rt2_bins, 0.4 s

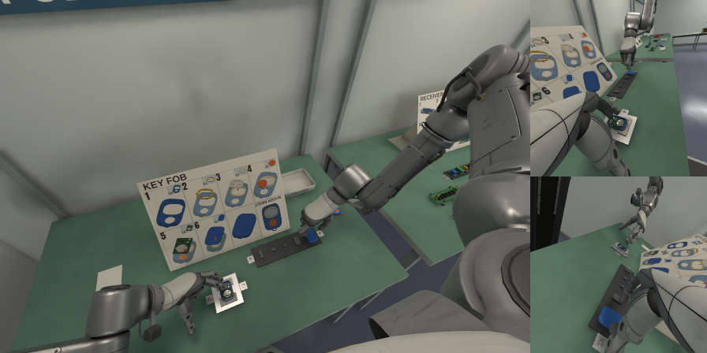R 438 -322 846, 0 0 -100, 0 100 0, 22, tips 15 24 122, 17 78 124, 7 47 80, -11 43 71. L 334 52 862, -34 -27 -90, -67 74 2, 104, tips 9 10 133, 26 -113 135, 7 -113 135, -10 -43 72. Base. Camera 130 -30 1522, 65 -25 -72, -36 -93 0

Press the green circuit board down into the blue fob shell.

0 128 128 128 128 128 128 200 128 128 128 128 128 128 128 128 128 128 128 128 118 120 114 126 131 127 0 128 128 128 128 128 128 128 128 128 128 128 128 128 128 128
